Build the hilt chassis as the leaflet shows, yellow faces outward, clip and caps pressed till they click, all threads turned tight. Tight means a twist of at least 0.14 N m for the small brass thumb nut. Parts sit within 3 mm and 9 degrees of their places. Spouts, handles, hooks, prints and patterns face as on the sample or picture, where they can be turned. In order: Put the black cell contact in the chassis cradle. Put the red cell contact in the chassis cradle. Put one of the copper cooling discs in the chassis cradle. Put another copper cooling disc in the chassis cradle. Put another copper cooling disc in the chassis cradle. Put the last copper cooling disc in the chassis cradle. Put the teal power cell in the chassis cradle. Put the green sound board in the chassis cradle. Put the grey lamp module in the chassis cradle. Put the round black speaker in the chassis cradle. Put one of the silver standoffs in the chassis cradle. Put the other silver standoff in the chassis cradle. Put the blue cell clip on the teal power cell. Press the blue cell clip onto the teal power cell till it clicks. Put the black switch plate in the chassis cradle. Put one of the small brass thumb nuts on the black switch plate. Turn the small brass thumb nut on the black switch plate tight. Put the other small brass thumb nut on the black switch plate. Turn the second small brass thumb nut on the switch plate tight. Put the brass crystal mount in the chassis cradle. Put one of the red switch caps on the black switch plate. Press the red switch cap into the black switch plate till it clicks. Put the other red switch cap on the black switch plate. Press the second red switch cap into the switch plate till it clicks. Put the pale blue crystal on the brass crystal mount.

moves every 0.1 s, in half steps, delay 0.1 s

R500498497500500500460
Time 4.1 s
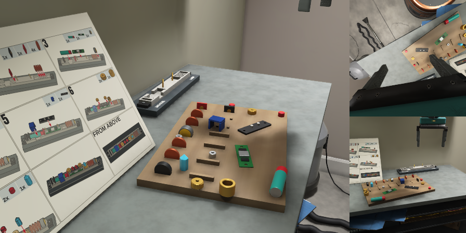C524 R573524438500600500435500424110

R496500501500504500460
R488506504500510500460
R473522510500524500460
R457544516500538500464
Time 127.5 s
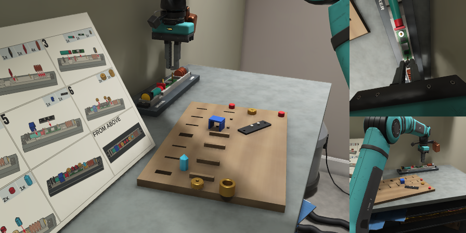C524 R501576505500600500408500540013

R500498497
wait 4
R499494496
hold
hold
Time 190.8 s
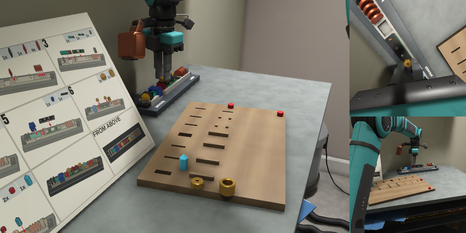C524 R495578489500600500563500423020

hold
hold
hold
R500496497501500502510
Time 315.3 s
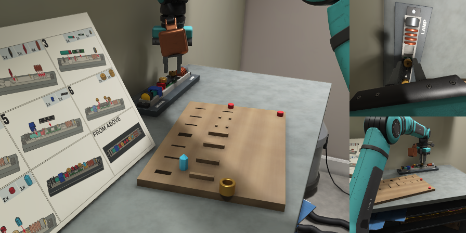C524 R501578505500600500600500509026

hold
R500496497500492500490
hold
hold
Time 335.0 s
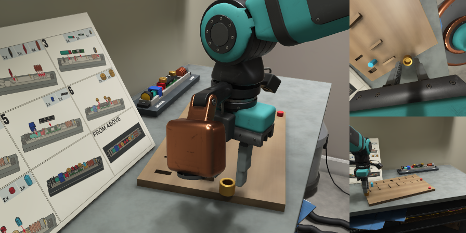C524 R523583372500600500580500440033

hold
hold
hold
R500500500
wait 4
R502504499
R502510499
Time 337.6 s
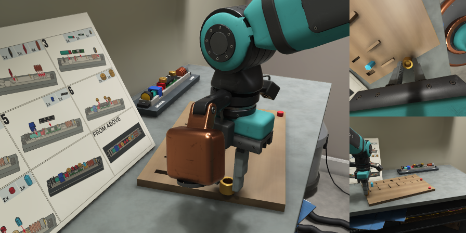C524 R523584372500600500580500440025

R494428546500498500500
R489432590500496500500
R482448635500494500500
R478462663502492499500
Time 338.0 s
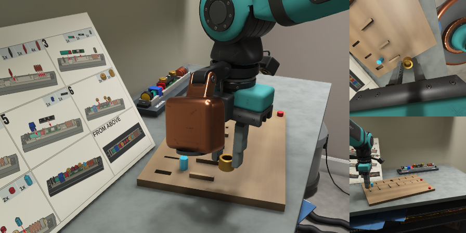C524 R521574380500600500581500441025

R476472677502492499500
R477480681502492499500
R476486684502492499500
R477488685503492500500
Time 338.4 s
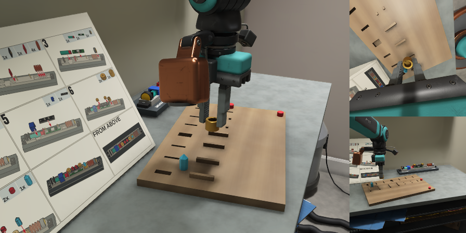C524 R518570406500600499583500445025

R476490687503490500500
R476492687503490500500
R476494687502490499500
R476496687502490499500
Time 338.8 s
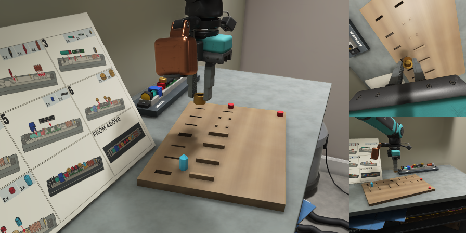C524 R514568434500600500586500449025

R474496685502490499500
R473498683503490500500
R473498683503490500500
R473500683501490502500
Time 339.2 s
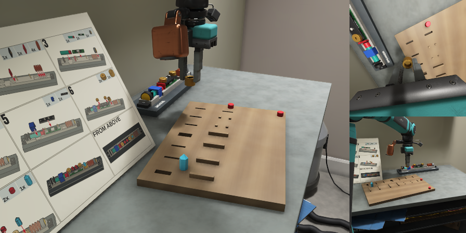C524 R510568463500600500588500453025

R473504683500492500500
R475508682502492499500
R476510674503492500500
R479514657503492500500
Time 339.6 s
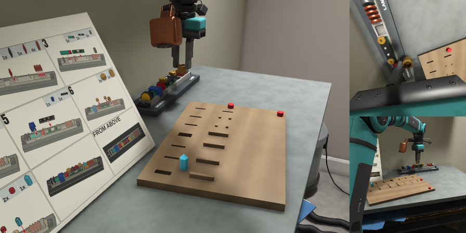C524 R507569491500600499591499457025

R484528621
R488542581
R494552542
R499550518
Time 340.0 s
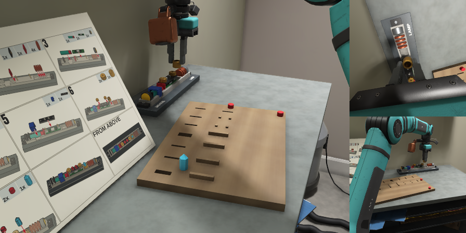C524 R504574510500600500592500460025

R499536506
hold
R500504497500498500500
R500498497
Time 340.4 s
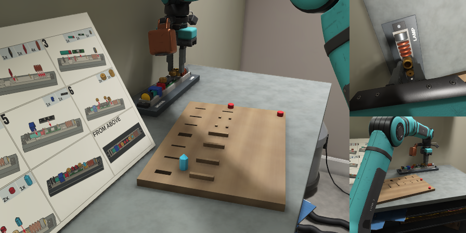C524 R504580511500600500592500460025

hold
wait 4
R499496496
hold
hold
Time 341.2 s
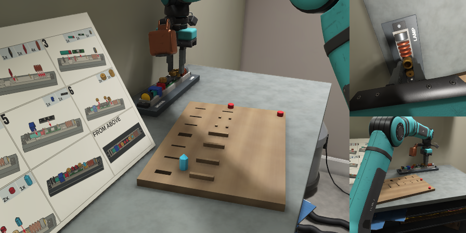C524 R504580511500600500592500461025

R500498497
R500500497
R500502497
R500504497
R500506497
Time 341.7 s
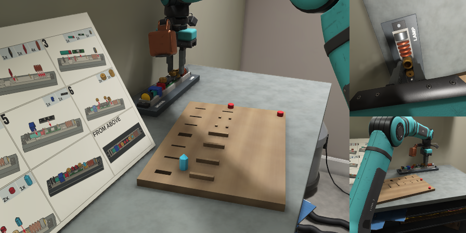C524 R504581511500600500592500461025

R500506497
R500510497
R500512497
R500510497
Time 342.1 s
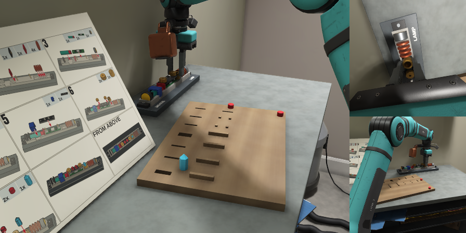C524 R504582511500600500592500461025

R500506497
hold
hold
hold
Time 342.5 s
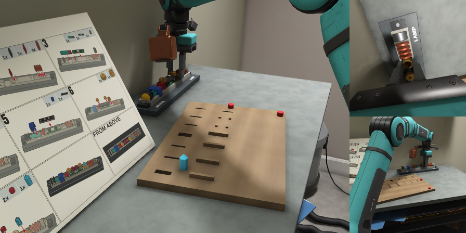C524 R504584511500600500592500461025

R499496498500500500510
R499496498500500500506
hold
R500498497
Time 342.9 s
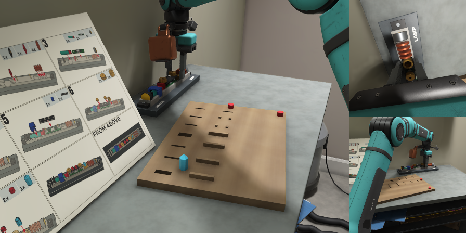C524 R504584511500600500592500461031

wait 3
R500496497
hold
hold
R500486497
R500474497
R502454496
R506438488
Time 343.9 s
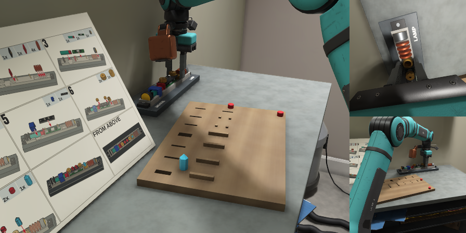C524 R504582511500600500592500461031

R526432464
R548434430
R575450396
R591466374
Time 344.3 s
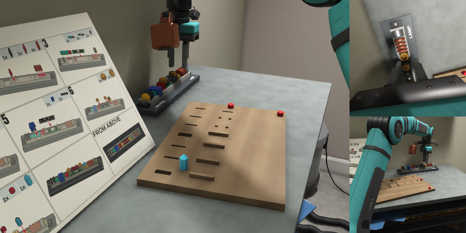C524 R508573506500600500592500461031

R599484361
R602496355500502500492
R602504355
R602510358
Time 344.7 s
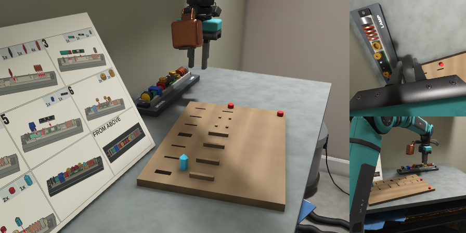C524 R522571485500600500592500461023

R591518374
R574528394
R550544426
R528558457
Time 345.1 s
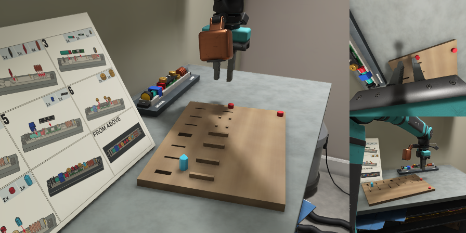C524 R536574466500600501592501460023

R513560481
R504554492
R502536496
hold
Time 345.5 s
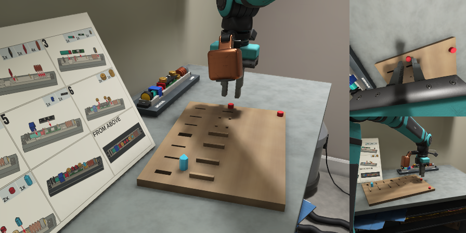C524 R538583463500600500592500460023

hold
hold
hold
R500502497
R500508497
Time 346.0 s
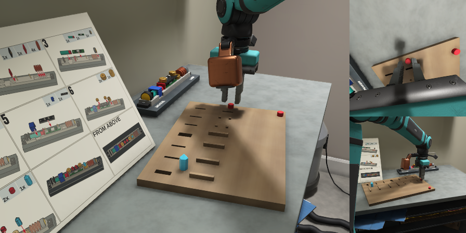C524 R538585463500600500592500460023

R500514497
R500516497
R500512497
hold
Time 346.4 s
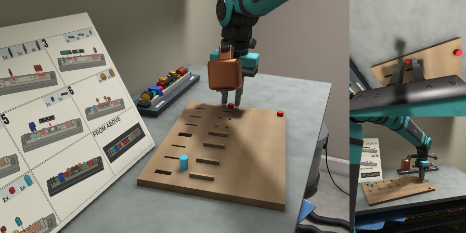C524 R538587463500600500592500460023

hold
hold
R500498497500500500486
hold
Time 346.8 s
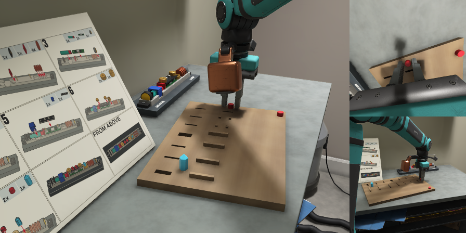C524 R538588463500600500592500460023

hold
hold
hold
R500498497500500500494
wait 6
R500488497
R500476497
R500454497
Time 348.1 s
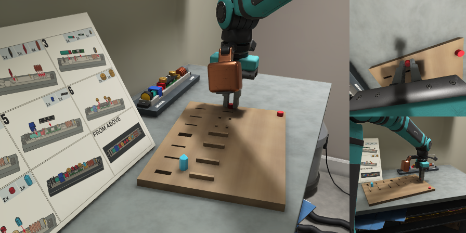C524 R538588463500600500592500460014

R497434500
R489410508
R473396520
R437410546
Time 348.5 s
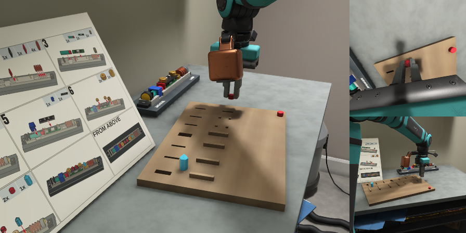C524 R538578463500600500592500460014

R402436572
R374466592
R360488603
R356500605
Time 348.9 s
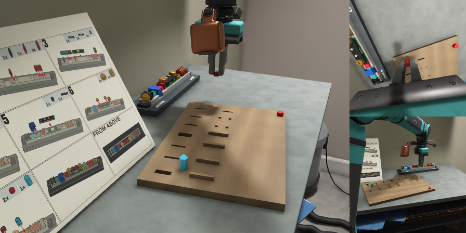C524 R524568474500600499592499460014

R360510603
R376520591
R398530575
R432538550
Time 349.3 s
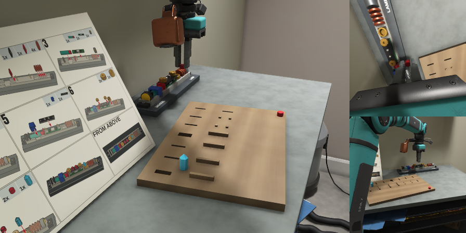C524 R503570490500600499592499460014

R462540526
R484530509
hold
hold
